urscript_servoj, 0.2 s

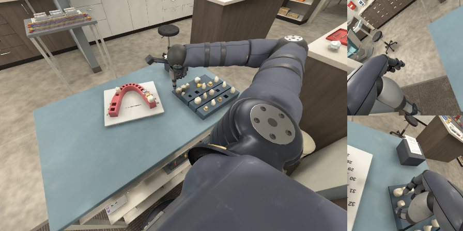R joints 100 91 -108 122 48 -83 91, 430 -490 123, 0 0 -100, 57 -82 0, 20, tips 15 22 125, 15 71 125, 6 43 74, -10 40 66, -21 39 60. L joints 87 61 -55 127 75 -100 59, 460 240 310, 0 0 -100, -100 0 0, 96, tips 15 12 123, 21 -106 124, 4 -106 125, -13 -107 122, -28 -104 102. Torso joints 718. Base. Head -52 52. Camera 97 -59 563, 38 -48 -79, -78 -62 0
servoj([1.7457, 1.5854, -1.8815, 2.1282, 0.8461, -1.4472, 1.5881]) # right
rq_move(203) # right
set_thumb([0.015, 0.022, 0.125]) # right
set_index([0.015, 0.071, 0.125]) # right
set_middle([0.006, 0.043, 0.074]) # right
set_ring([-0.010, 0.040, 0.066]) # right
set_little([-0.021, 0.039, 0.060]) # right
servoj([1.5172, 1.0674, -0.9537, 2.2134, 1.3061, -1.7438, 1.0219]) # left
rq_move(0) # left
set_thumb([0.015, 0.012, 0.123]) # left
set_index([0.021, -0.106, 0.124]) # left
set_middle([0.004, -0.106, 0.125]) # left
set_ring([-0.013, -0.107, 0.122]) # left
set_little([-0.028, -0.104, 0.102]) # left
set_torso([0.718])
set_base([0.000, 0.000, 0.0000])
set_head([-0.9014, 0.9061])

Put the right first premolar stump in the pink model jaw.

servoj([1.8279, 1.7840, -1.9383, 2.2362, 0.8252, -1.3490, 1.3605]) # right
set_thumb([0.016, 0.023, 0.125]) # right
servoj([1.5181, 1.0672, -0.9535, 2.2144, 1.3058, -1.7448, 1.0224]) # left
